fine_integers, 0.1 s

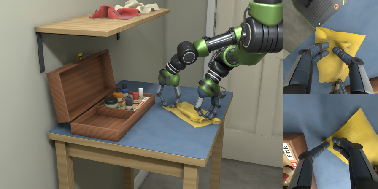R 429 -118 18, 0 -1 -100, -100 -7 0, 8, tips 0 -13 145, 12 12 147, -12 12 147. L 257 -31 19, 4 -4 -100, 71 71 0, 8, tips 0 13 145, 12 -12 146, -12 -12 147. Base. Camera 92 1270 559, 30 -90 -33, -95 -31 0
42918,-11760,1837,22926,-21384,22,763,0,-1256,14531,1151,1189,14658,-1151,1246,14652,25734,-3079,1907,11818,28561,-329,839,0,1349,14515,1152,-1207,14640,-1151,-1193,14651,0,0,0

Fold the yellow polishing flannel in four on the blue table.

43305,-12091,1787,22937,-21375,42,770,0,-1323,14562,1152,1181,14738,-1151,1140,14730,25300,-3783,1772,11832,28524,-265,838,0,1350,14544,1151,-1255,14650,-1152,-1230,14665,1,-1,0
